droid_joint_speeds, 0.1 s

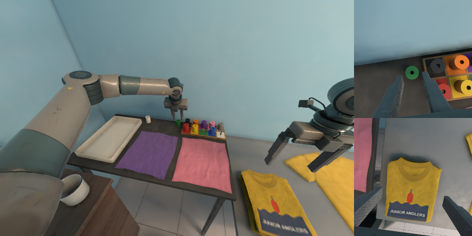R joints 104 64 -87 127 -76 98 -116, 457 -324 1008, 0 0 -100, 1 -100 0, 128. L joints 102 27 -105 89 -99 70 -116, 756 134 935, 37 -1 -93, -1 -100 0, 40. Torso joints 640. Base. Head 11 36. Camera 142 16 1381, 79 16 -58, 20 -98 0

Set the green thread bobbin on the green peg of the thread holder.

[0.00, 0.00, 0.00, 0.00, 0.00, 0.00, 0.00, 0.00, 0.00, 0.02, -0.01, 0.02, 0.00, 0.00, 0.00, 0.69, 0.000, 0.000, 0.000, 0.00, 0.00, 0.00]
